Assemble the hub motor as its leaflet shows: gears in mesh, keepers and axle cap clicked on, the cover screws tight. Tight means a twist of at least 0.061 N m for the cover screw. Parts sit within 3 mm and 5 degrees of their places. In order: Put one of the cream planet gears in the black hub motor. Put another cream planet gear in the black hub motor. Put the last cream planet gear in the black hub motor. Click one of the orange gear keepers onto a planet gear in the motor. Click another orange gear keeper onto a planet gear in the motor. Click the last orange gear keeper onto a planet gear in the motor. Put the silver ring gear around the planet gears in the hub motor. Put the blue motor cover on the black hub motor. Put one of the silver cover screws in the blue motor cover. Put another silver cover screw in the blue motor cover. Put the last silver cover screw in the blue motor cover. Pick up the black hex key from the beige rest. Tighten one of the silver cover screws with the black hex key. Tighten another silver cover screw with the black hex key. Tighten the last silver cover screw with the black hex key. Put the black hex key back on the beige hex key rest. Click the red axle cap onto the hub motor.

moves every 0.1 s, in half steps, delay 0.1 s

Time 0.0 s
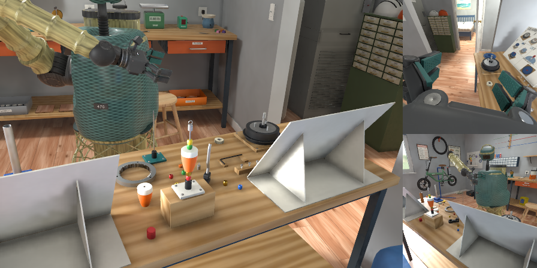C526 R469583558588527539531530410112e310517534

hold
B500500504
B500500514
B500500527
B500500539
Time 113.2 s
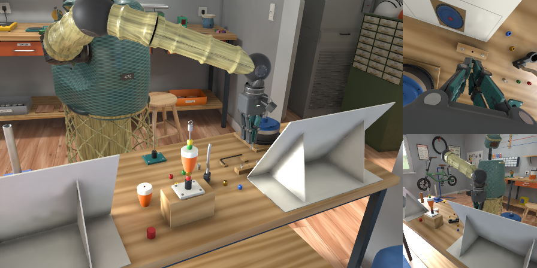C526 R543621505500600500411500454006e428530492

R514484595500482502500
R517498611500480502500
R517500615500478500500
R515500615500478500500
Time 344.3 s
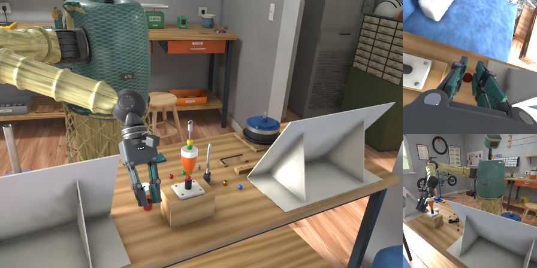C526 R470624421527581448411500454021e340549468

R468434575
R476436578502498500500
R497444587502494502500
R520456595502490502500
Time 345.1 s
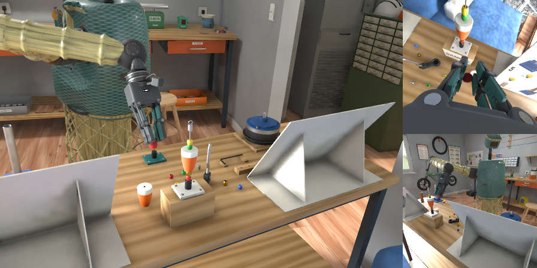C526 R473602458532581451417500445021e337537472

R584500589502478500500
R584500591500478500500e586488499
R584500591500478500500e588490501
R584502589500480500500e589490505
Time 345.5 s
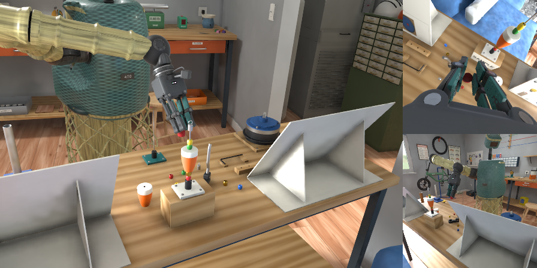C526 R492602477539581457427500432021e356533471

R581500588500480498500
R581498588500478498500
R581498588502478500500
R582502590502480500500
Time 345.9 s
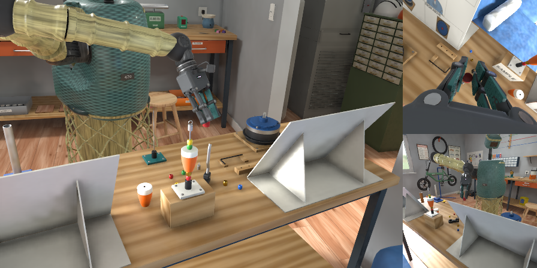C526 R510602496546581463438499421021e376530473

R584500589500480498500e590502519
R581498588500478498500e588506521
R579500586500478500500e586502527
R579502588500480500500e587504531
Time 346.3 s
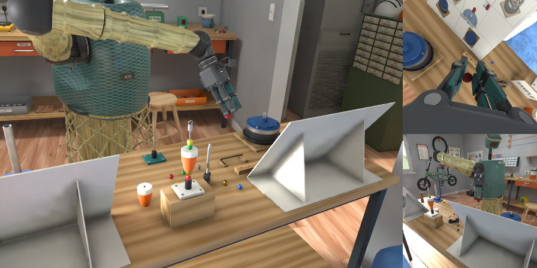C526 R529602516551581471451500413021e397529477

R577504586500480498500
R575506580500480498500
R568508573500482498500
R566512571500484498500
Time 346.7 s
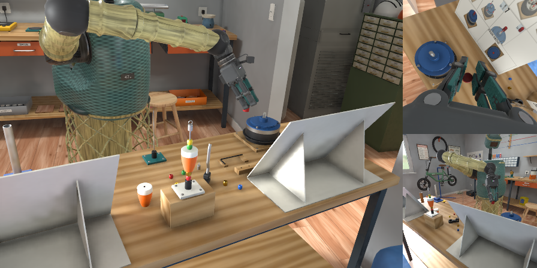C526 R547603534554582479465499406021e416530485

R564516569500484498500
R560518565502484500500
R551516554500486500500e552526526
R539514541500490498500e540522521
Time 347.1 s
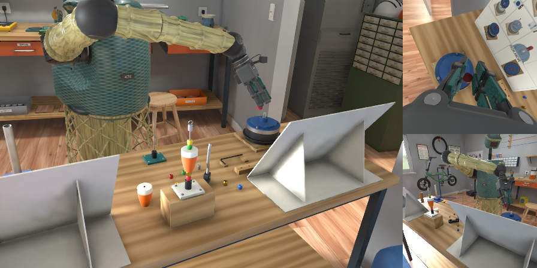C526 R561607549556582486477500403021e431533492

R522516522e523516510
R509516507500498498500
R502510502
hold
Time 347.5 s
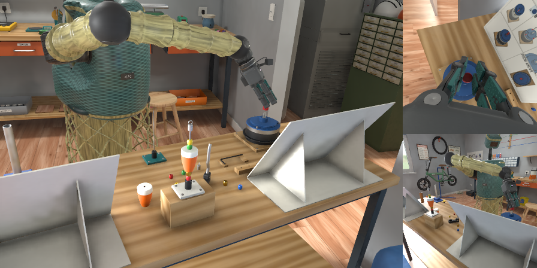C526 R567610555557581489482500402021e438537495

hold
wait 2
R498500498
R498502498
hold
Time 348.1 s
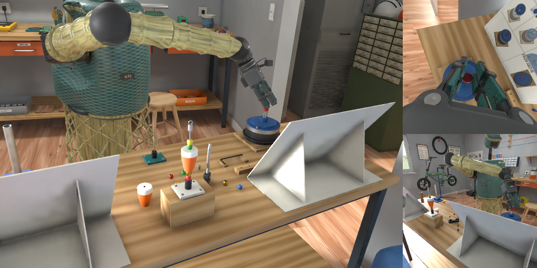C526 R567611555557581489482500402021e438537495

hold
hold
R500506502
R500512502
R500514502
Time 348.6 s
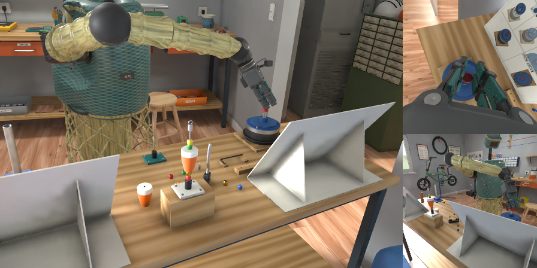C526 R567611555557581489482500402021e438538495

R498512500
R498510500
R500508500
R502510500502500502500
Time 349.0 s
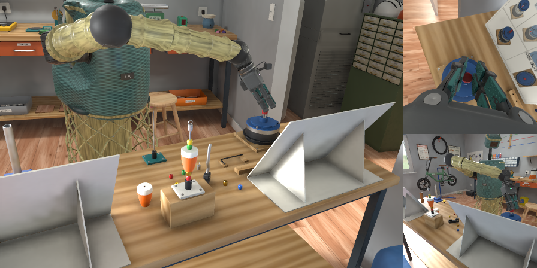C526 R567614555557581489482500402021e438539495

R500510500
R500508500500500500500
R500508502
R500510502
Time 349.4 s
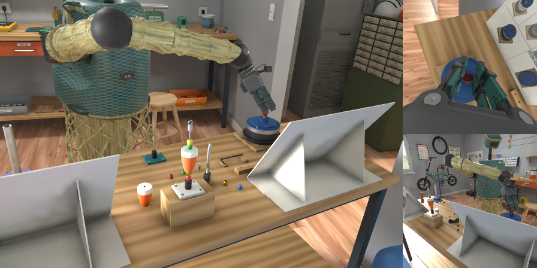C526 R567617555557582490482500402021e438540495

R500510500
R500510500
R500512500
hold
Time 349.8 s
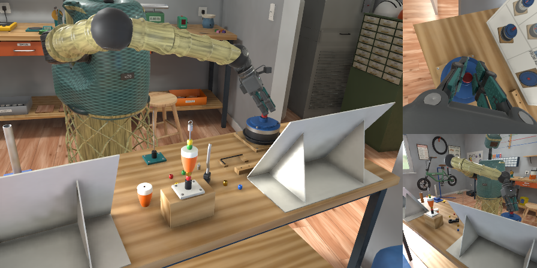C526 R567618555557581490482500402021e439541495

hold
R500506500
R500504500
R500500500
R500498500
R500496500
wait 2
R500498500
R500500500500500500515
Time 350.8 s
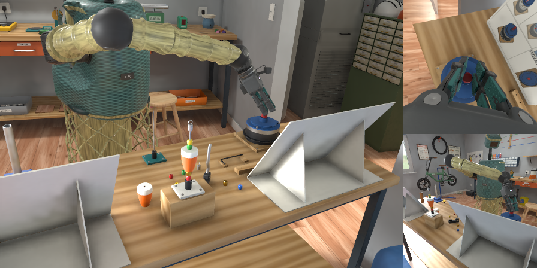C526 R567618555557581489482500402021e439541495

R500500500500500500513
hold
hold
hold
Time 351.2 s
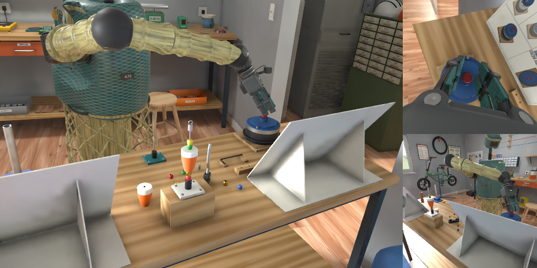C526 R567618555557582489482500402034e439541495

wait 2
R500488500
R500472500
R498458500
R494452502500500500510
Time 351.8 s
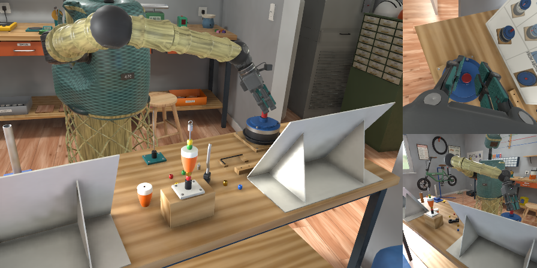C526 R567615555557582490482500402034e438539495

R478448504
R460444505500500500518
R448440508
R445442511500500500509
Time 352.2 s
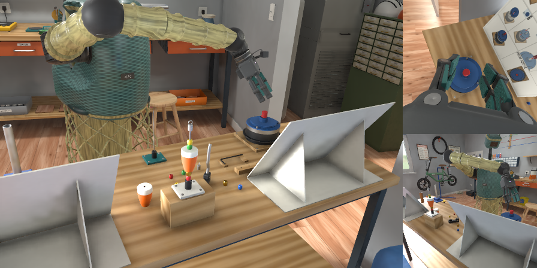C526 R560602556557581490482500402057e433532494

R452450508
R462462507500500502503
R474476504
R486484503
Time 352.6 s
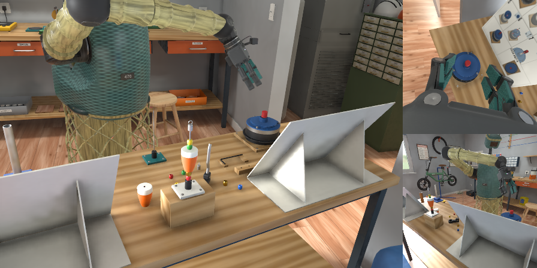C526 R551592558557581490482500402067e425524492

R494492500
hold
hold
hold
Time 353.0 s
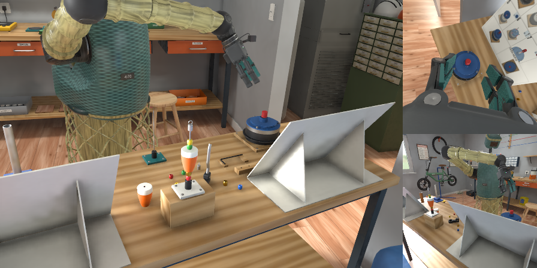C526 R549590558557582490482500402067e423523492

hold
hold
hold
hold
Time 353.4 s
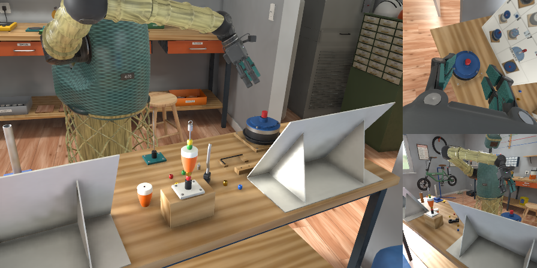C526 R549590558557582490482500402067e423523492

hold
hold
hold
hold
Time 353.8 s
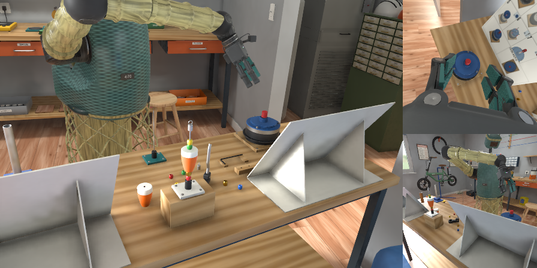C526 R549590558557582490482500402067e423523492

done
